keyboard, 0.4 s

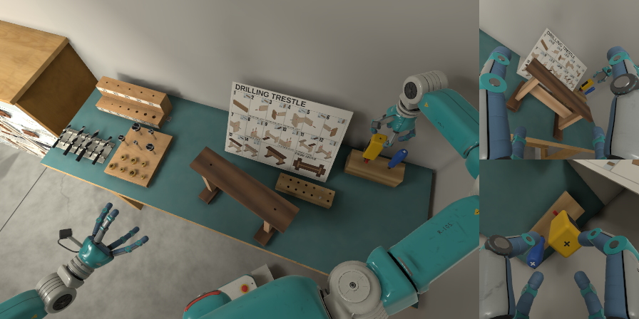R 405 760 440, 1 100 -1, 39 1 92, 60, tips 0 -37 123, 37 0 123, 0 36 123, -37 0 123. L -350 716 171, 62 8 78, 4 -100 7, 126, tips 0 73 123, 73 0 123, 0 -73 123, -73 0 123. Base. Camera 1025, -6 90 44, 100 7 0

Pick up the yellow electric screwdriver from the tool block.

R> a3 f14 w6 e1
